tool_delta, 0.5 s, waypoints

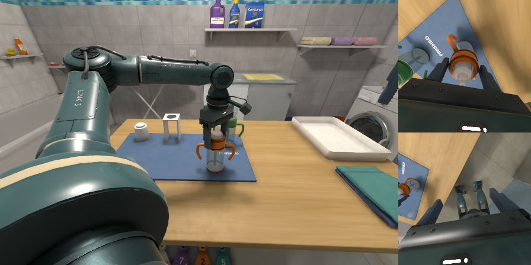R 293 64 163, 0 100 0, 66 0 -75, 110. L 55 296 445, 0 100 0, -71 0 -70, 71. Base. Head 49 31. Camera 433, 0 51 86, 100 0 0

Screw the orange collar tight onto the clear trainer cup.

R500500500 L500500499500500381500 B500500500
